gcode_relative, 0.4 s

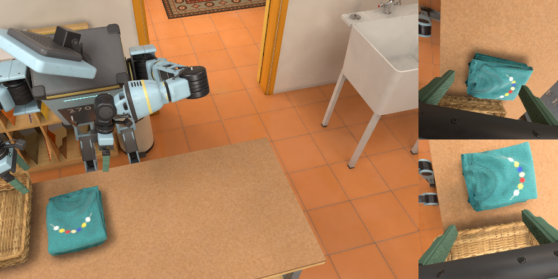R 459 -230 1030, 14 28 -95, 98 9 17, 110. L 428 32 1022, 19 -24 -95, 98 9 18, 110. Base. Camera 1325 190 2048, -64 17 -75, 25 97 0

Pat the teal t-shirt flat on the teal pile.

M2
